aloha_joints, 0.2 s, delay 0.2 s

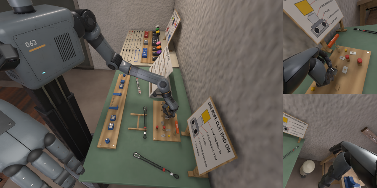R joints 26 50 7 138 54 -115 40, 477 -283 531, 0 0 -100, 100 0 0, 96, tips 17 -13 122, 29 106 123, 6 107 125, -18 107 121. L joints 8 23 7 66 -131 50 149, 564 300 63, -6 -18 -98, -99 16 4, 0, tips 17 -36 108, 24 -52 109, 6 -44 67, -13 -42 60. Torso joints 865. Base. Camera 671 -300 794, -34 65 -68, 88 47 2
[0.137, 0.394, 0.116, 1.144, -2.282, 0.874, 2.599, 0.00, 0.017, -0.036, 0.108, 0.024, -0.052, 0.109, 0.006, -0.044, 0.067, -0.013, -0.042, 0.060, 0.459, 0.876, 0.130, 2.404, 0.949, -2.008, 0.694, 1.00, 0.017, -0.013, 0.122, 0.029, 0.106, 0.123, 0.006, 0.107, 0.125, -0.018, 0.107, 0.121, 0.865, 0.000, 0.000, 0.000]

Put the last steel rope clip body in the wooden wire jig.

[-0.048, 0.497, 0.140, 1.250, -1.994, 1.045, 2.193, 0.00, 0.018, -0.040, 0.106, 0.024, -0.048, 0.107, 0.006, -0.044, 0.067, -0.013, -0.042, 0.060, 0.458, 0.876, 0.131, 2.405, 0.949, -2.008, 0.694, 1.00, 0.017, -0.013, 0.122, 0.029, 0.106, 0.124, 0.006, 0.107, 0.125, -0.018, 0.107, 0.121, 0.865, 0.000, 0.000, 0.000]
